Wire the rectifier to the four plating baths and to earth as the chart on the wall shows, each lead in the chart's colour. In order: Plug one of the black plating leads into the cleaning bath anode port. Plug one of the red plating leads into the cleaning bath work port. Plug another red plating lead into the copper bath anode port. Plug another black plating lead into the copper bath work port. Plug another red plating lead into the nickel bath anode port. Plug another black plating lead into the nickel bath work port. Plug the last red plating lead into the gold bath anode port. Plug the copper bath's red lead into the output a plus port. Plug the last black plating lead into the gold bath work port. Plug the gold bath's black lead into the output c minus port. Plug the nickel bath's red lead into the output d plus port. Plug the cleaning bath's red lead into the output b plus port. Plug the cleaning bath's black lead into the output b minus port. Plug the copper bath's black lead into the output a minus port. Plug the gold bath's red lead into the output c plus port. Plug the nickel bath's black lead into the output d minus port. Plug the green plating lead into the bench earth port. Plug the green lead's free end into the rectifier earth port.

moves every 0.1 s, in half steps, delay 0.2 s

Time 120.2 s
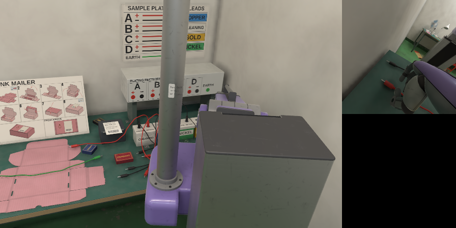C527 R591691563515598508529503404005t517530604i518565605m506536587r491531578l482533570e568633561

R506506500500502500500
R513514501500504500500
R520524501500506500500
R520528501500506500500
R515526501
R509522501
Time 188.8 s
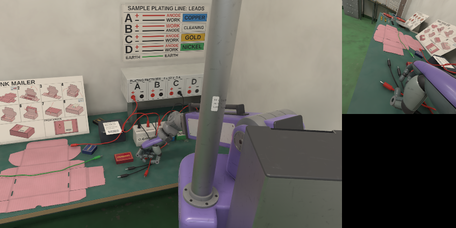C527 R485689507499597478402504519005t517531604i518565605m506536587r491531578l482533570e524630496

hold
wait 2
R500504496
R498510490500502500500
R496518484498504501500
R496522480498506501500
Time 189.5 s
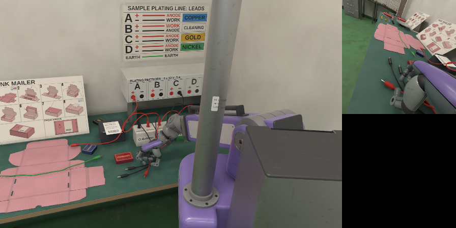C527 R485691506499597478402504520005t517531604i518565605m506536587r491531578l482533570e524632495

R496522484500506500500
R498522488
R500518494
R501516497
R502510499
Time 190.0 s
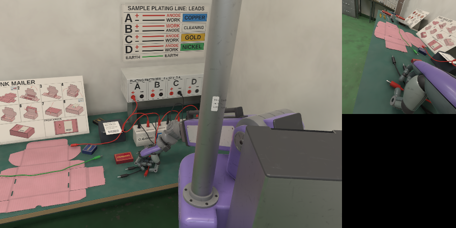C527 R483697503498597477403504523005t517531604i518565605m506536587r491531578l482533570e523636492

R502508499
hold
hold
hold
Rt500503500i500497500
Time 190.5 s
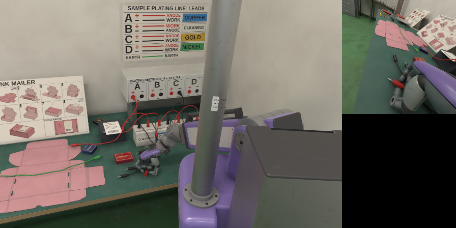C527 R483699503498597477403504523005t517531604i518565605m506536587r491531578l482533570e523638492

Rt500505500i500495500
Ri501495499
Ri501495499
Ri501495499
Rt501504496i501494496m500499499r500499498l501500500
Rt501511492i502488492m500498496r500499496l501499497
Rt502518488i503484487l501499496
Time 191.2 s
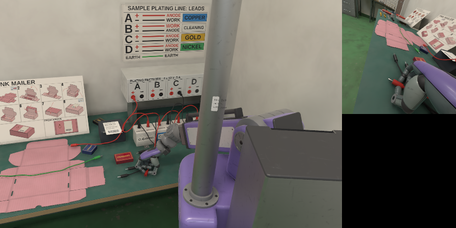C527 R483699503498597477403504523000t517535605i519559604m506536587r491531578l482533570e523638492

R500496500t502517490i502485489m500498496r500499496l502499496
R500490500t502519489i501483489m501498496r500499496l502500496
R501474504t503519488m501499496r500499496l501500496
R501454508500502500500m500499496r500499496l501499496
R504432522497508499500t504520486m500499496r500499496l500499496
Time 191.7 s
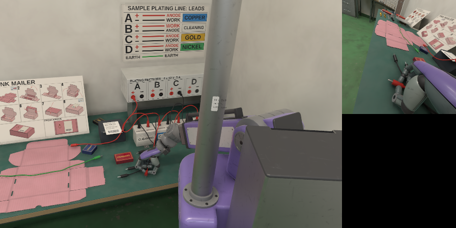C527 R483698503498597477403504523000t517536604i520556602m507533581r491530573l484531564e523636492

R512416536496518495500t504520485i503485489m500499496r500499496l500500496
R524408557493532492500m500499496r500499496l500500497
R538408571489546487500m500499496r500499496
R553414580486558486500m500500496r500500496l500500499
R564420582485566484500
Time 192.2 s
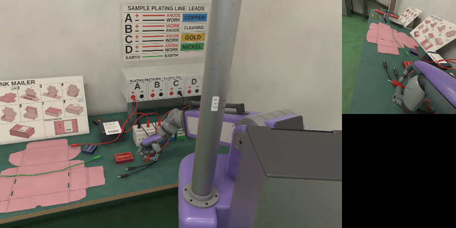C527 R486680511498597474408509538000t517537605i519556603m507532575r492528568l483531558e526619497

R571424582487570484500
R572430579488572485500i503485490m500500498r500500497
R571438578490574487500
R569444578490576487500
R565452580491574488500
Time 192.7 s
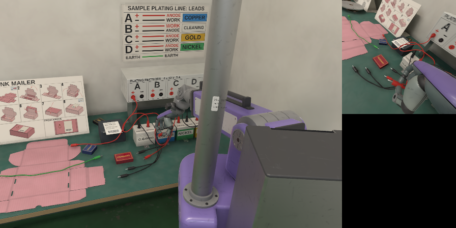C527 R501661531492593465443525578000t517537605i519556603m507532571r492528565l483531557e534603506

R563460585494574490500
R562466587496574491500
R561470590498574490500
R559476591498576490500t504520484r500501498
R558480593501576491500
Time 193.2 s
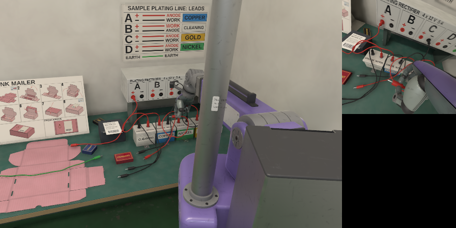C527 R516651551478592468502533594000t517537605i520556603m507532570r492528564l483531557e538594518

R557486596505576492500
R557492598507576491500
R555500597509574490500
R552504600511574489500
R549508597513570490500
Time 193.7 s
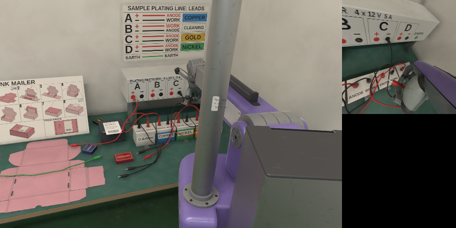C527 R529647575469594486559530575000t517537605i520557603m507532570r492529564l483531557e537592536

R543510588515562490500
R534510570513548490500
R523508549510534494500
R513506529507520495500
hold
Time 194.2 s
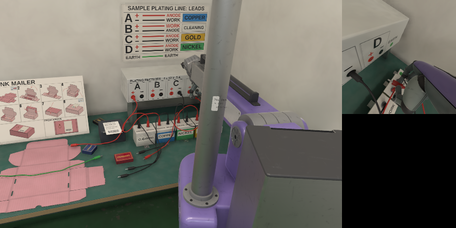C527 R539649596475596510590519539000t517537605i520557603m507532570r492529564l483531557e534595553

hold
Rt504520483i503485490
hold
hold
R498502511501502502500
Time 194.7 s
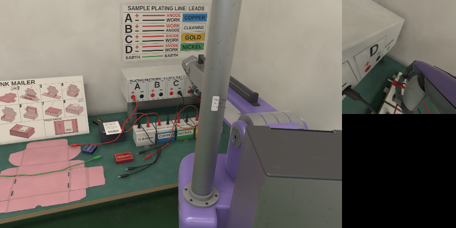C527 R540650599477596514593517533000t518537605i519557603m507532570r492529564l483531557e533596555

R492506529
R485512549500504500500
R481514557500504500500
R483510550
R487504537
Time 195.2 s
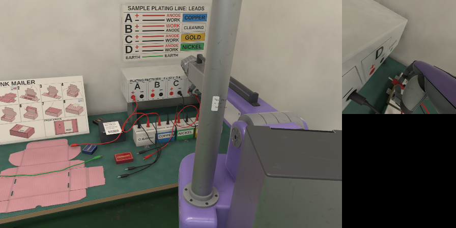C527 R538652606477596514593517532000t520537604i519558604m507532570r492529564l483531557e530598563

R492500524
R496498519
R498498511
R498496507
R498498507
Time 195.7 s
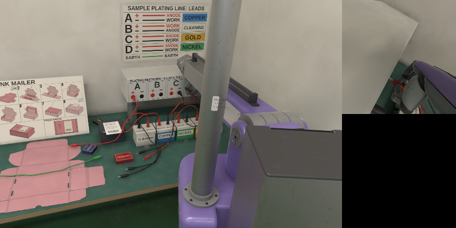C527 R535653614477596514594518531000t519538604i519558604m507532570r492529564l483531557e528599570

hold
hold
R502498495
R505498485
R508500477
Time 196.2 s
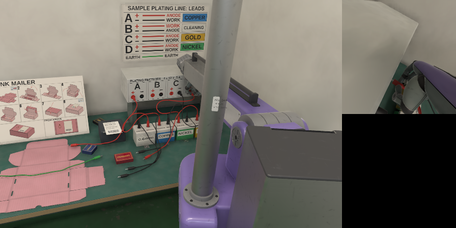C527 R535653614477596515594517531000t518538604i519558604m507532570r492529564l483531557e528599570

R511498474
hold
R505496490
hold
hold
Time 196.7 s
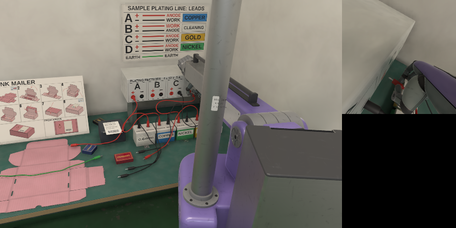C527 R536653610477596515593517531000t520538604i519558604m507532570r492529564l483531557e529599566

Rt501518485
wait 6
R500496500500494500500
R500494504503486501500
R497494510503480501500
R495494510503480501500t500518485i504483488
R495496510503486501500
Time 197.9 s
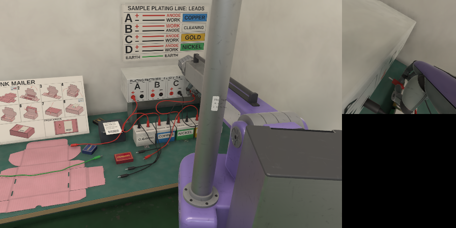C527 R536653611476596514591517536000t520538604i519558604m507532570r492529564l483531557e530599566

R497496510503492501500
R497496510
R498496507
R500498504
hold
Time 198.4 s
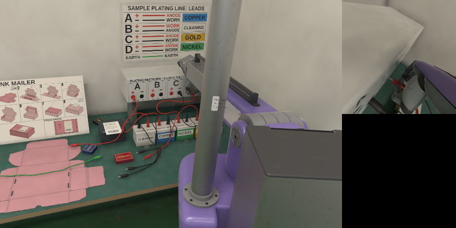C527 R535652614475596513588517545000t519538604i519558604m507532570r492529564l483531557e531599567

hold
hold
R501498497503498503500
R501498497506496504500
hold
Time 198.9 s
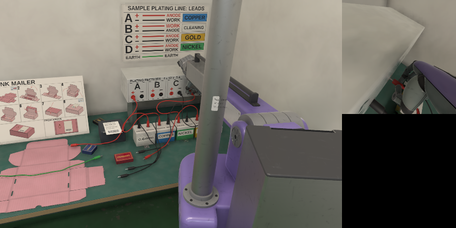C527 R535653614474596513588517544000t519538604i519558604m507532570r492529564l483531557e531599567

R501498497504498500500
hold
hold
hold
R499496503500504500500t501519483i504481486
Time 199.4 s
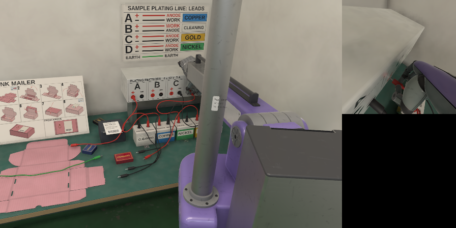C527 R535653614473595516587517546000t519538604i519558604m507532570r492529564l483531557e532599566

R498496507498506501500t501520483
R495496510497508499500
R496498512497508499500
R494498513499508498500
R494498513500508500500
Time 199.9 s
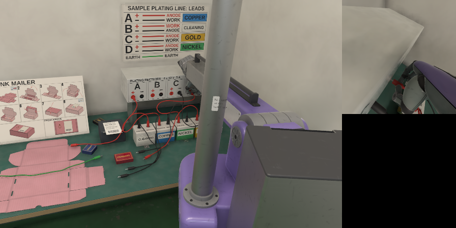C527 R534653616474595516589518542000t518538604i519558604m507532570r492529564l483531557e530599569

R493498516498508501500
R494498517497508499500
hold
R496500512t505519485i504480484
R497500510500500500500
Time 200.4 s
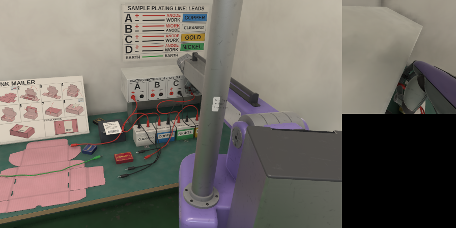C527 R533652617476596517592517535000t514538604i519557604m507532570r492529564l483531557e528599572

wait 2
R500500504t503511493i502489493r500500499
R499500503t500501500i500501500r500500501l501500500
R501500502t500499500r499500500l499500500
R502500499r500500499l499500500
Rt500499499i501500500r500500499l500500501
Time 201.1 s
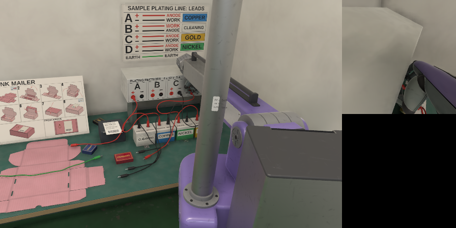C527 R533652618476595517592517535000t514537605i519559604m507532570r492529564l483531556e527599572

R503498497t501499499i500501500l501500500
R503496497t500495500i499504501m500500501r500500501l501500501
R505492496t501492500i498507501m500501508r500501507l500500506
R508484493t502494500m500502509r499501506l501499507
R508474488t502498500i499502501m499503510r499500507l500501507
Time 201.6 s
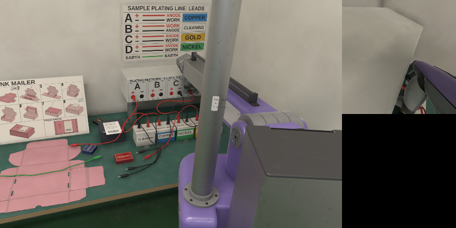C527 R533652618476596516592517535001t514532604i519563605m507532572r492529566l482531558e528598572

R505462481500498500500t502501500i500499500m500501504r499501507l500501504
R497454471502494499500m500501503r500502507l500501503
R477450462504490500500m500501503l500501502
R451452452506484500500l500501506
R421454447509478501500m500501503
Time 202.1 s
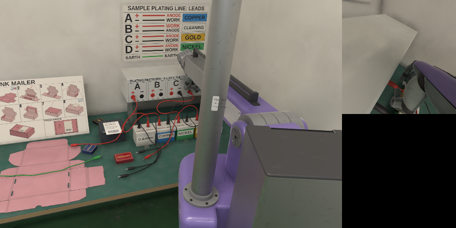C527 R532644613475595517591517539005t517530604i518565605m507535581r492531577l482531566e528591566

R402458442509474501500m500501503
R389468440509470501500m500501503
R384474440509468501500
R382482439509468501500
R380488440508468499500
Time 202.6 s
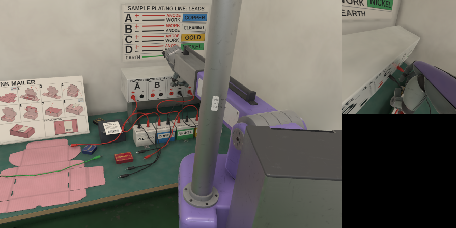C527 R509635599472594518580513559005t517531604i518565605m507536586r492532578l482532570e512586548

R380498440506468500500m500500501
R380506440506468500500
R382512441504468500500
R382518441504468499500
R382526441503468497500
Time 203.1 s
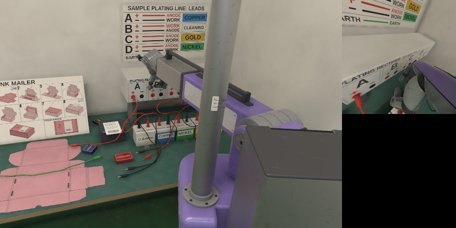C527 R479635585469594515562508578005t517531604i518565605m507536587r492532578l482532570e494587532

R383534443503468497500
R383542443501470497500
R386546444501470497500
R390552444500472496500
R391556446500472496500
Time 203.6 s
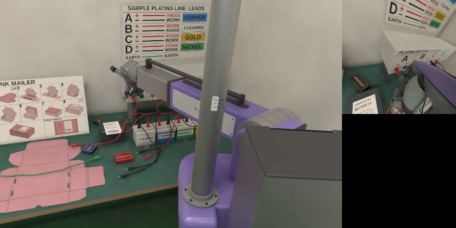C527 R450644571469595509540504592005t517531604i518565605m507536587r492532578l482532570e475595520

R394562447499472496500
R397566450499474496500
R399570451499474496500
R399574451498476494500
R402576452498476494500
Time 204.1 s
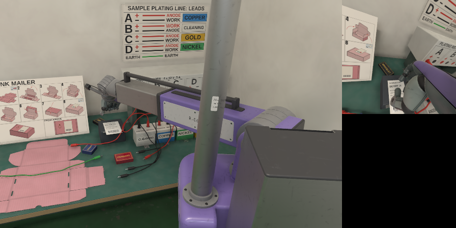C527 R424660558472596502518503598005t517531604i518565605m507536587r492532578l482532570e455609512

R407578455499478496500
R423580461499482496500
R438580468499486496500
R458570480499490498500
R475558486500492500500
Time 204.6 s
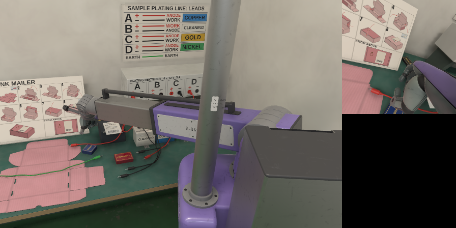C527 R403680547477597497502504600005t517531604i518565605m507536587r492532578l482532570e438625507

R491540493
R499526496
R502512499
hold
hold
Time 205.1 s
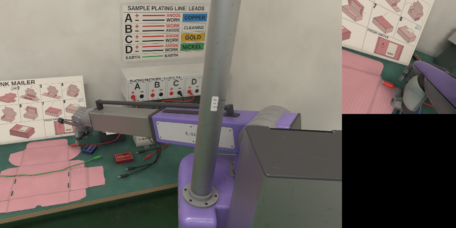C527 R399690545477597496498504600005t517531604i518565605m507536587r492532578l482532570e435634506

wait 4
R501498502
hold
hold
hold
R498502501500498500500
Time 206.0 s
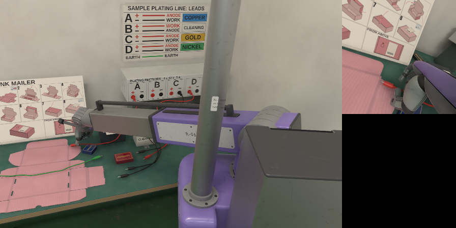C527 R399690546477597496498504600005t517531604i518565605m507536587r492532578l482532570e435634506

R492506501500494500500
R484514502500488500500
R480520504500484500500
R484522502500486500500
R490520502500490500500
R496516500
